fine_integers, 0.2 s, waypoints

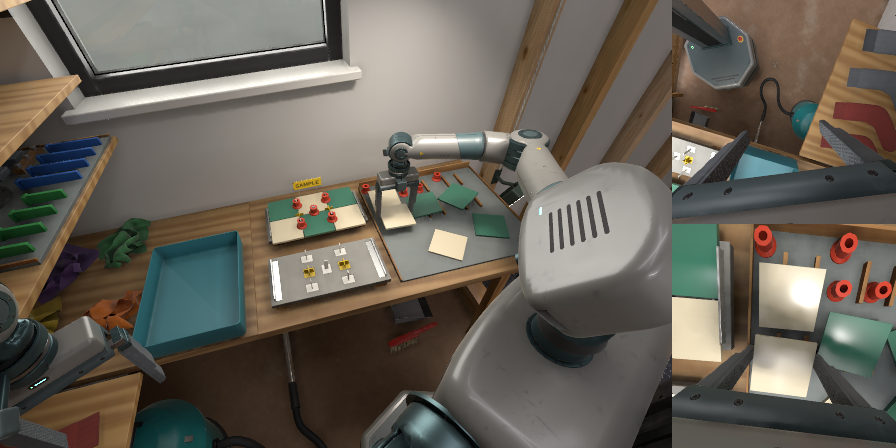R 602 -375 53, 0 0 -100, -51 -86 0, 107. L 435 478 315, 0 0 -100, 0 100 0, 128. Base. Camera 88 289 817, 56 -43 -70, -65 -75 -6
60242,-37509,5342,-30282,8356,6,10734,43542,47806,31526,-39,-31385,-16,12800,0,0,0

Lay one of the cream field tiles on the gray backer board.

60523,-35456,11158,-30089,8233,-3,9733,43499,47855,31521,-39,-31391,2,12800,-2,1,0
